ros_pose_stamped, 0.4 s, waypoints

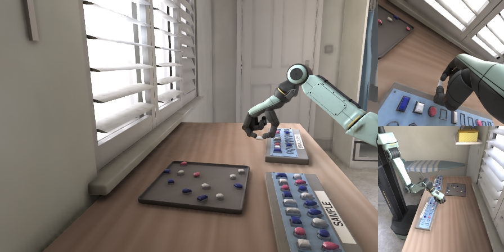R 600 -190 52, 0 0 -100, 99 -16 0, 8, tips 22 36 129, 24 74 131, 8 52 81, -13 50 71. Base. Camera 534 831 333, 31 -93 -22, -95 -31 -3
pose: {position: {x: 0.6002, y: -0.1901, z: 0.0517}, orientation: {x: -0.762, y: -0.647, z: -0.003, w: 0.000}}
gripper: {position: 0.0080}
thumb: {thumb_x: 0.0224, thumb_y: 0.0357, thumb_z: 0.1288}
index: {index_x: 0.0237, index_y: 0.0735, index_z: 0.1309}
middle: {middle_x: 0.0084, middle_y: 0.0522, middle_z: 0.0808}
ring: {ring_x: -0.0134, ring_y: 0.0497, ring_z: 0.0712}
base: {forward: 0.0000, left: 0.0000, turn_left: 0.000}

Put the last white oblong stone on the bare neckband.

pose: {position: {x: 0.5561, y: -0.2724, z: 0.0514}, orientation: {x: -0.729, y: -0.685, z: 0.002, w: 0.001}}
gripper: {position: 0.0044}
thumb: {thumb_x: 0.0223, thumb_y: 0.0373, thumb_z: 0.1275}
index: {index_x: 0.0239, index_y: 0.0698, index_z: 0.1293}
middle: {middle_x: 0.0083, middle_y: 0.0522, middle_z: 0.0808}
ring: {ring_x: -0.0133, ring_y: 0.0498, ring_z: 0.0711}
base: {forward: 0.0001, left: 0.0000, turn_left: 0.000}
